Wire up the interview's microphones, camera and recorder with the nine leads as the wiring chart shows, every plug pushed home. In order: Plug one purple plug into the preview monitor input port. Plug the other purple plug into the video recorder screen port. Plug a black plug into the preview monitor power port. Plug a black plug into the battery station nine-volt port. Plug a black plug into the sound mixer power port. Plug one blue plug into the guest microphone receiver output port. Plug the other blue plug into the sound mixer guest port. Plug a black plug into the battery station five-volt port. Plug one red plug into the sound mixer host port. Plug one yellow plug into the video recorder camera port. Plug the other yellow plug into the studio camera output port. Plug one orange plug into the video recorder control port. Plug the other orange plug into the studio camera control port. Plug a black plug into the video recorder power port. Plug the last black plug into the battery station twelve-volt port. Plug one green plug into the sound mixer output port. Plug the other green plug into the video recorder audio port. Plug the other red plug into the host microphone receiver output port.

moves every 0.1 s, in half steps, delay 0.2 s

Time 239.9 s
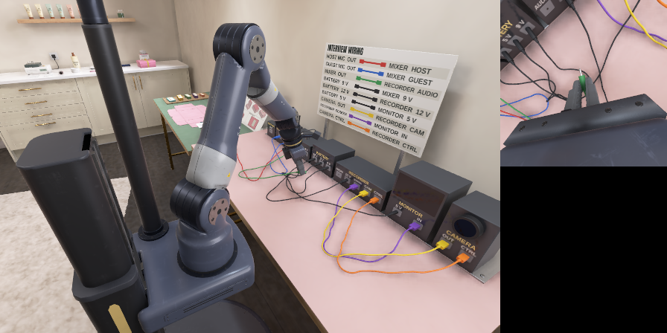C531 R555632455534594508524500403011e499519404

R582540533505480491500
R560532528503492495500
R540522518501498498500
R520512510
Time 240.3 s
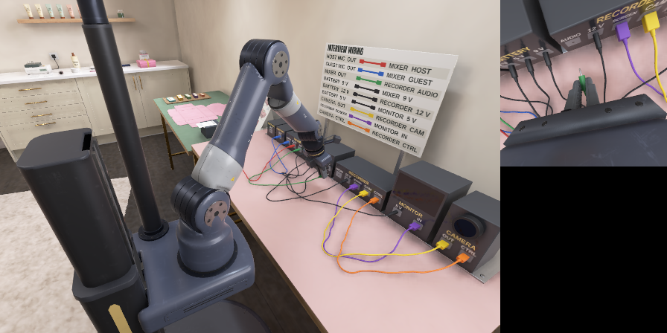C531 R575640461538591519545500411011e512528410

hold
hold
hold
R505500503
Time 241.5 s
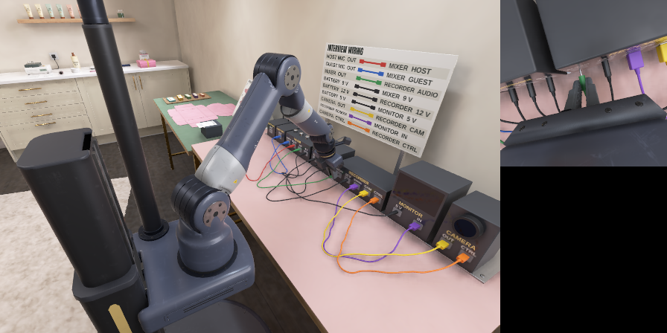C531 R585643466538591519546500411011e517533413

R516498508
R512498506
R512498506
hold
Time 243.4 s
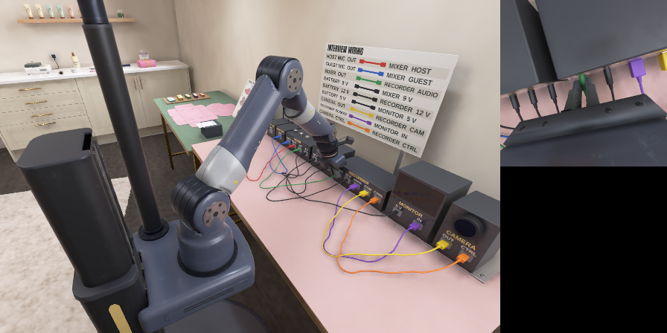C531 R587643468538590519546500411015e518534414

R497494496
R490486493
R480474490
R472460485
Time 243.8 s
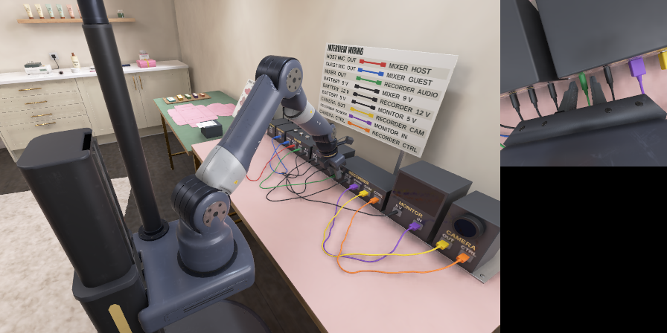C531 R587642467538590519546500411026e517533413

R460448477
R444440469
R433442464
R433450464
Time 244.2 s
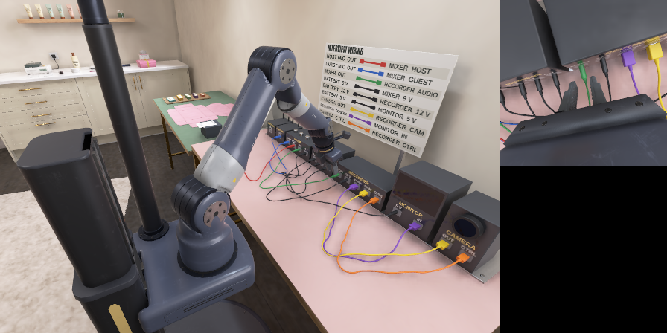C531 R579633464538590519546500411026e509524407

R440460467
R456472475
R472484484
R487492491
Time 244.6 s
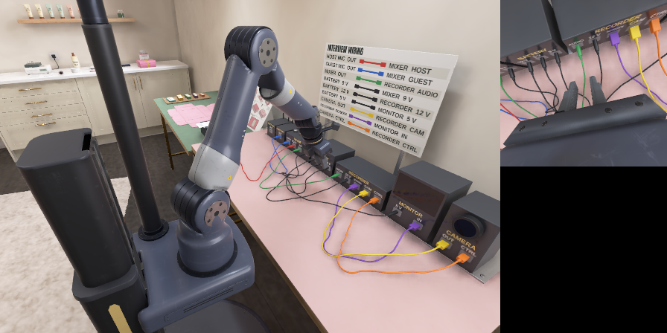C531 R566623457539590520546500411026e498516398

hold
hold
hold
hold
hold
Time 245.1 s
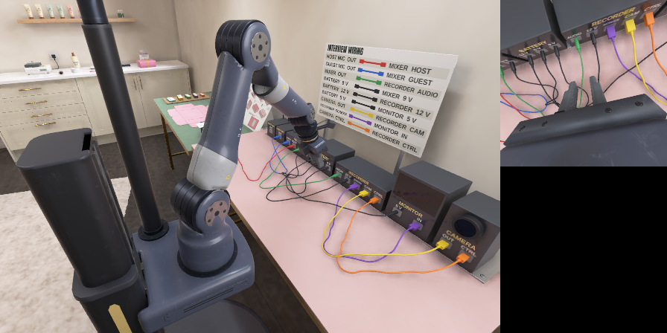C531 R563622455538590519546500411026e496515397

R501500498
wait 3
B500502500
B500511500
B500524500
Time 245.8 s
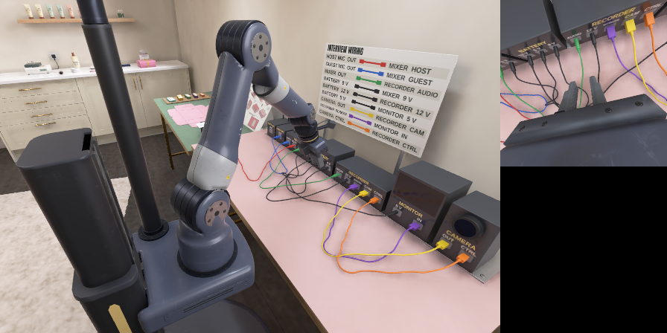C531 R564622456538590519546500411026e497515398

B500538500
B499549500
B499557500
B499559500
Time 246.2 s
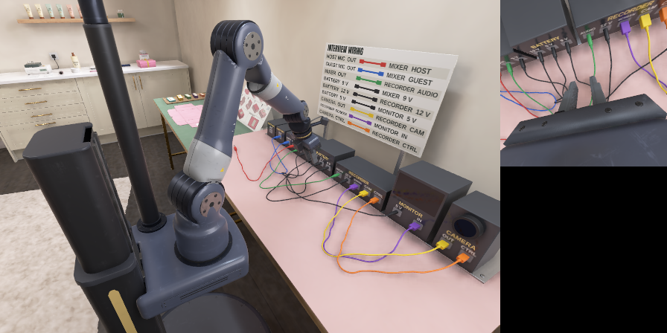C531 R557622469538590520546500411026e490515411

R500498500 B499558500
B499555499
B500547500
B500536500
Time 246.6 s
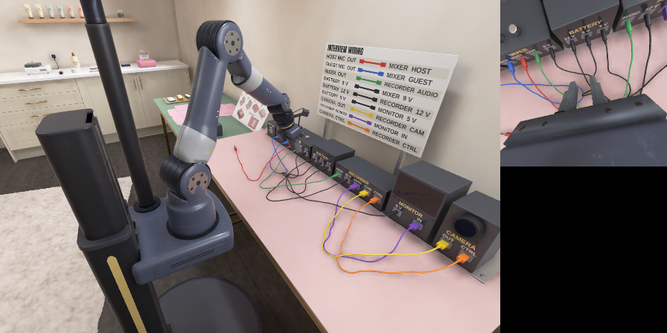C531 R545622492538590519546500411026e478515433

B500523500
hold
hold
R498500499500500500503 B500500500
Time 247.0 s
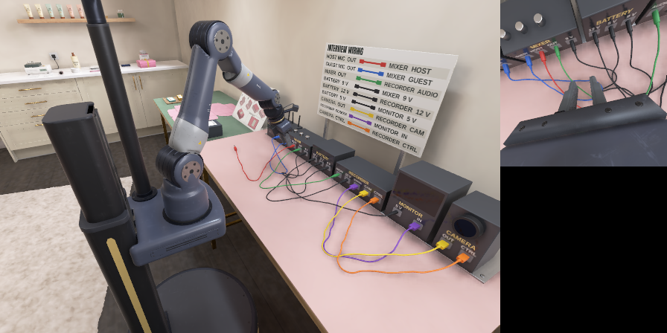C531 R540622501538590519546500411026e473515443

R481506515499496502500
R461512532497488505500
R442518542495472509500
R428522553492456512500
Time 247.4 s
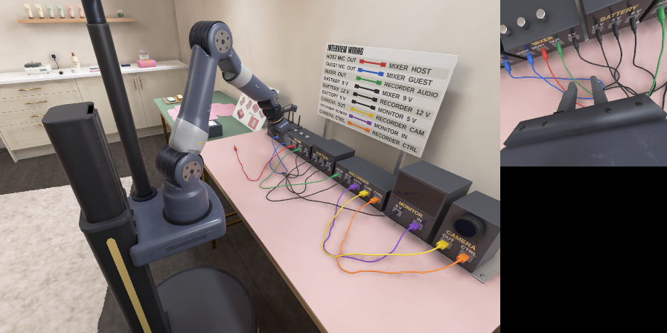C531 R536624504536591520549500413029e473516445

R420526560489446512500
R418526564489442512500
R414528566491440509500
R414526566495438506500
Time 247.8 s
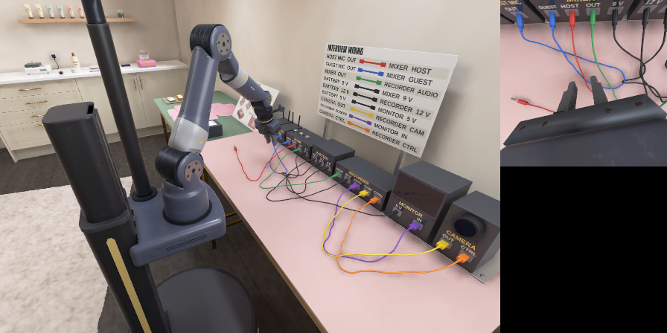C531 R520629517520595523578499437029e472518452

R412528567501436503500
R415526569508438497500
R418524568515440497500
R418522568518442500500
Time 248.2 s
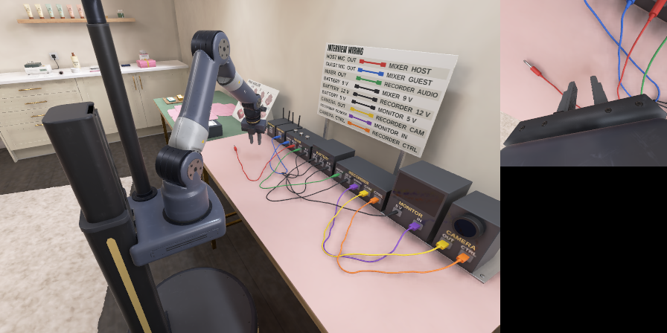C531 R501635533507596528598500479029e469522461

R422522566518448500500
R428520558517458502500
R441516544512474504500
R461510532
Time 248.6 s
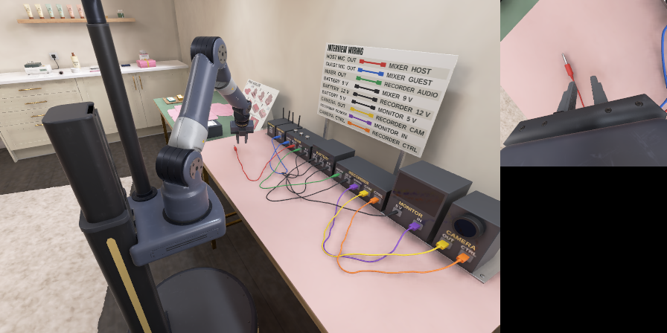C531 R484641547493592539598500517029e467527468

R480504517
hold
hold
hold
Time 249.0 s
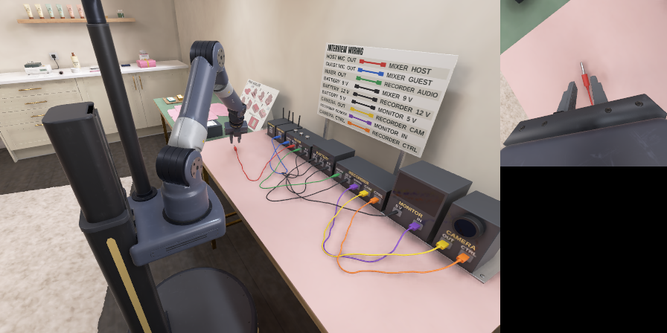C531 R479642551491591541598500521029e465529471

R500516500501502498500
R500534500501504498500
R498542499
R499538497
R501528498
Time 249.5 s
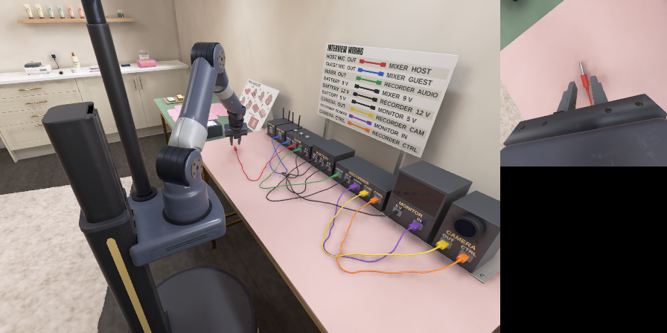C531 R479647552492591541598500520029e466532475

R501518498
R501508498
R499504497
R499502497
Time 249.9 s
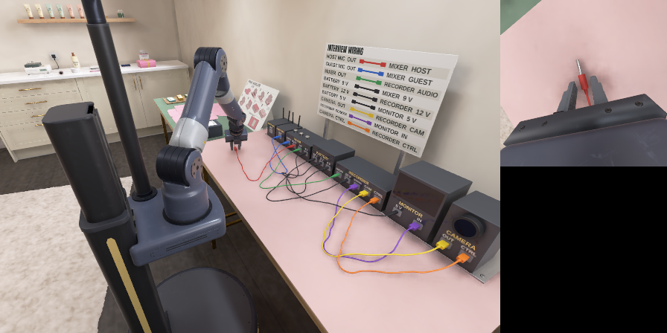C531 R479653552492591541598500520029e467534477

hold
hold
R499498497500500500471
R499496497
hold
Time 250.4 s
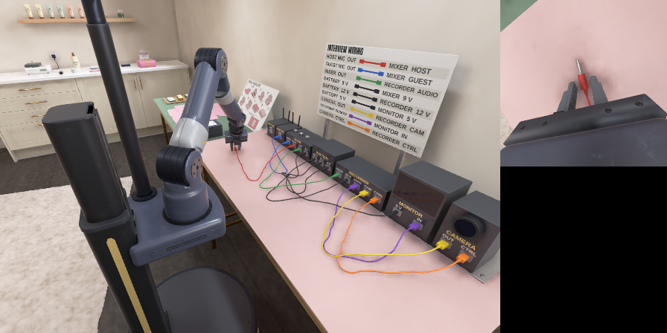C531 R479653552492591542598500520029e467535477

hold
hold
hold
R503476499
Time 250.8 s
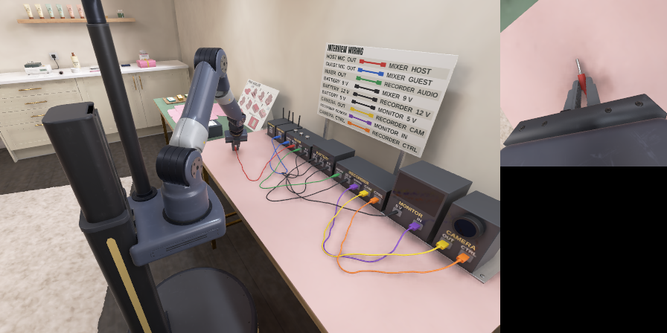C531 R479653552492591541598500520012e467534477

R504450505
R514428516489500499500
R527422530479502498500
R542438542477518497500
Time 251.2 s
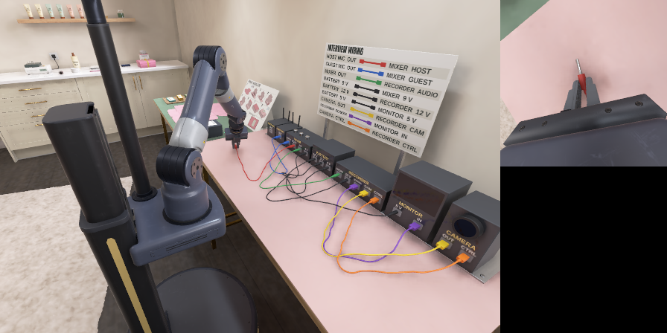C531 R480646553492591540598500520012e466531474

R549462550481538497500
R542484546489552499500
R534492540496560500500
R531498536503562499500
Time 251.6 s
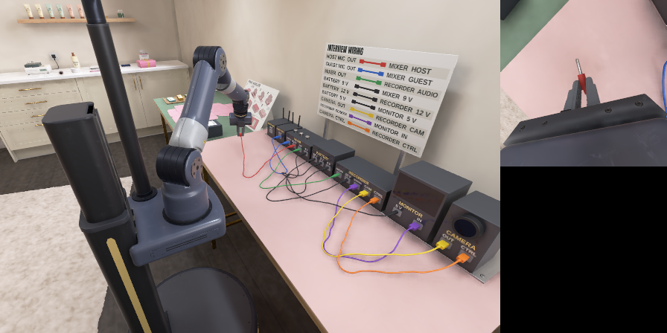C531 R489635562499596527600500500012e467536479

R532500534506564496500
R534504531509564496500
R535506529510562494500
R538510526511562492500
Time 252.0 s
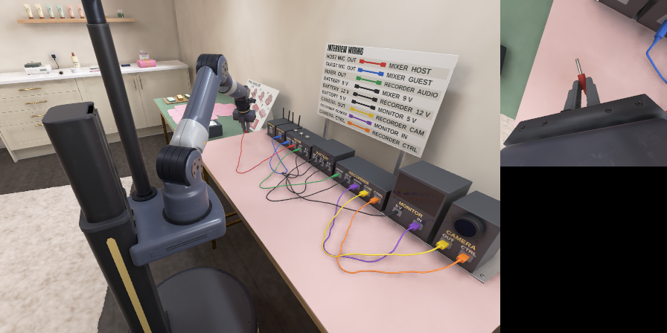C531 R496635570513596525589500455012e467542484

R539512524511562492500
R542516524509554491500
R545522523506546492500
R541522521503526495500
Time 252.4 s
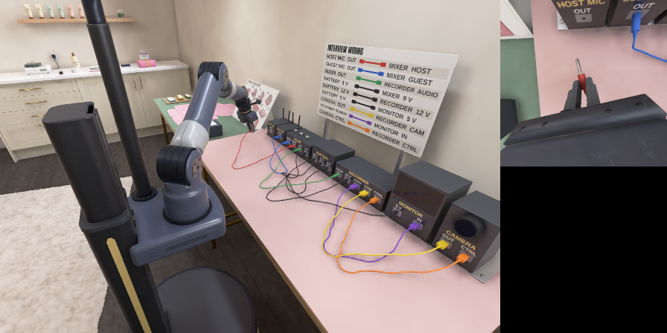C531 R505638577530593522560500420012e467551490

R536520518
R522510509
R506502501
hold
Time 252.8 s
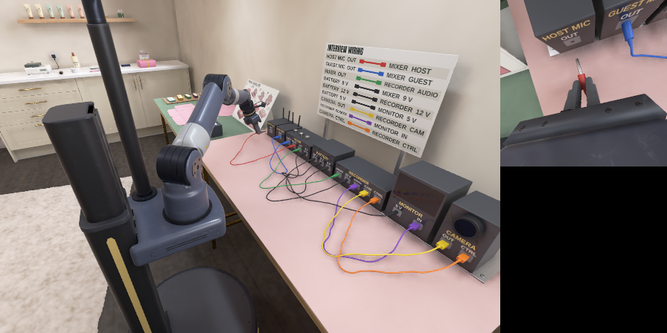C531 R513643581536592518546499411012e470560494

hold
R499498497
hold
R499496497
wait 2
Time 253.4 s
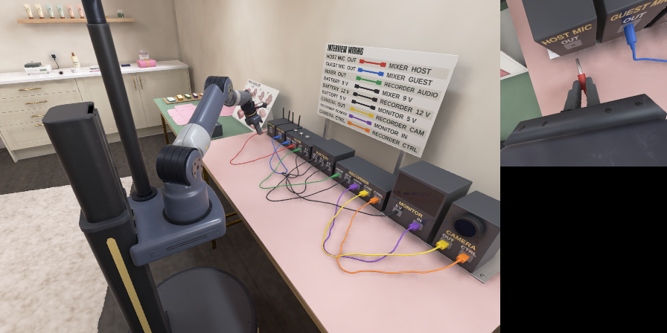C531 R514643581536591518546500411012e469560494

hold
R506498501
R515496505
R519496507
R519496507
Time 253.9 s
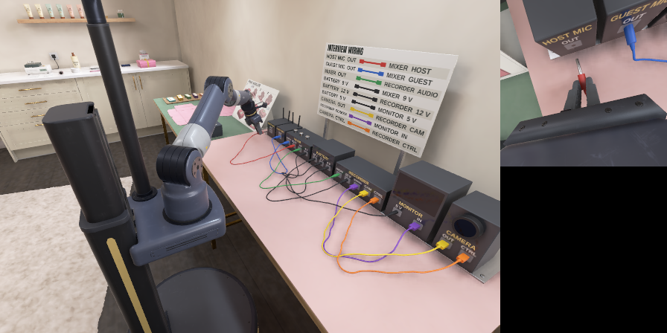C531 R515643582536591518546500411012e470562495

R519498507
R519498507
R519498507
R519498507
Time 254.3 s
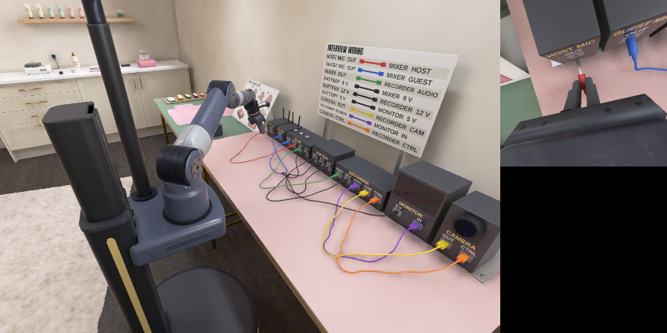C531 R519642584536592518546500411012e473567496

R518498509503500499500
R518498509503500499500
R520498510
R520498510
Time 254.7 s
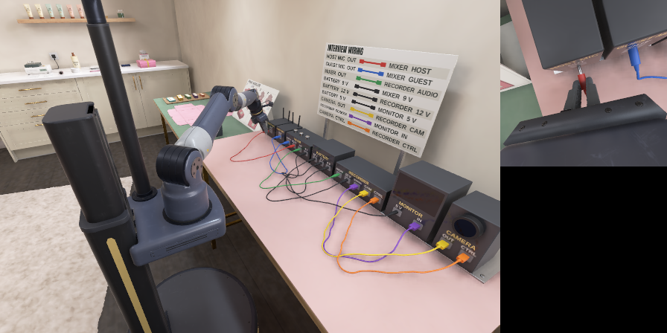C531 R523642586536591518546500411012e475572497

R521496508
R517496506
hold
hold
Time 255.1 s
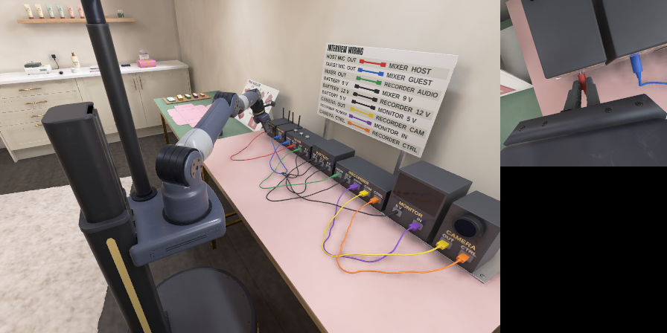C531 R525643587535592518546500411012e476577498

hold
R500496500
R496498495
R494498495
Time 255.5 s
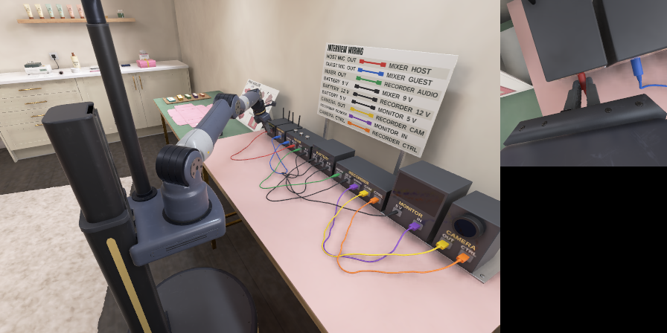C531 R526643588535592518546500411012e476577498

hold
hold
R499496497500500500500
hold
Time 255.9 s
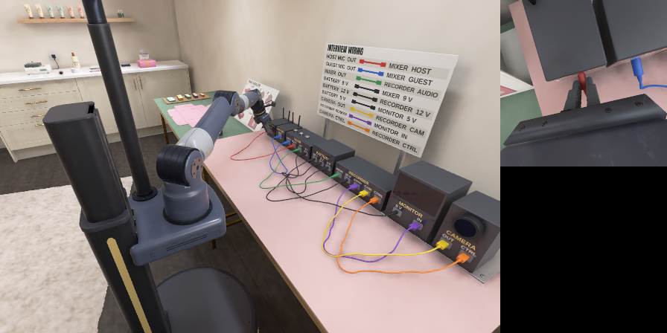C531 R526643588536591519546500411012e476575498

hold
hold
R499498497
hold
hold
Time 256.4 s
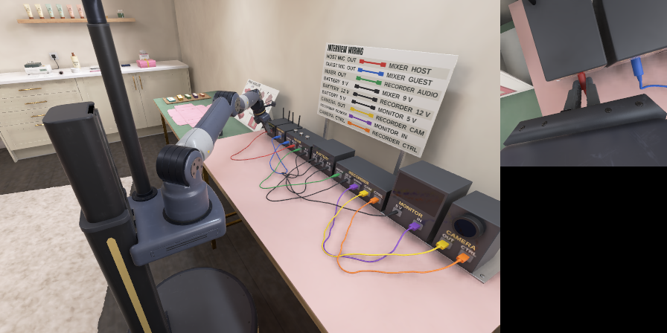C531 R526643588536591519546500411012e476575498

hold
R499498497500500500518
hold
hold
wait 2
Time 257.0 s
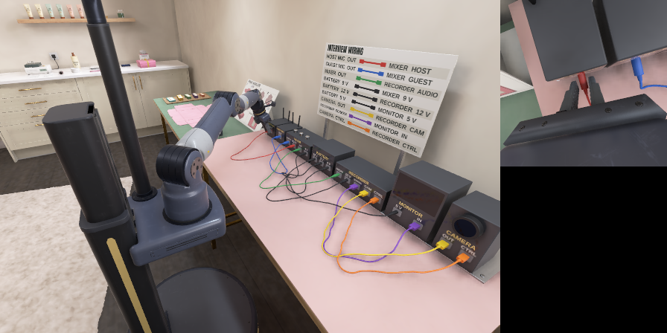C531 R526643588536591519546500411030e476576498

R494490495
R486478488
R481460477
R482446461
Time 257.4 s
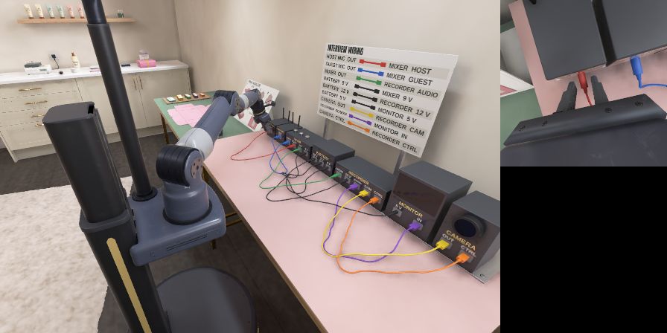C531 R524641587536591519546500411030e475572497

R488442435
R499446410500498500500
R513454392500496500500
R520462382501494498500
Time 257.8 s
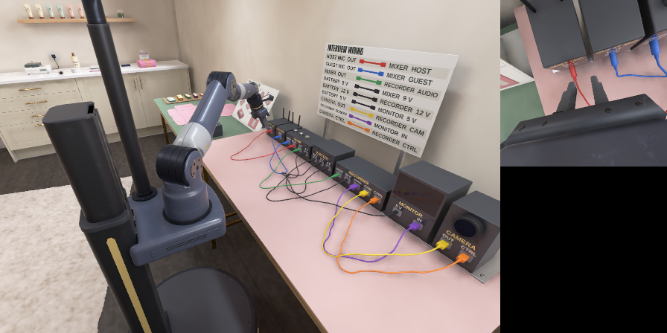C531 R522630574537591520547501412030e473549487

R522470381501492498500
R522472381499492497500
R524474382499492497500
R524472382501492498500
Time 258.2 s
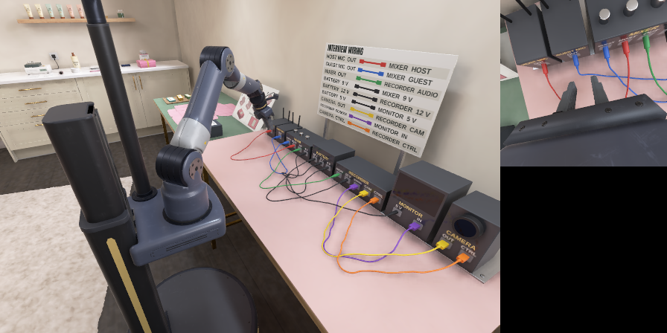C531 R527623549537590523552501414030e472529469

R525472385501494498500
R524470382502494496500
R523472384502492496500
R525470380502492496500
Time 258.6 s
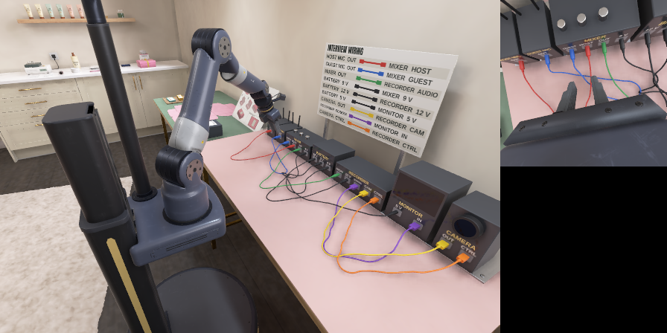C531 R532617524537589526556501417030e471517451

R525472385501492498500
R525472385499494497500
R526472383500494496500
R526472383502492496500
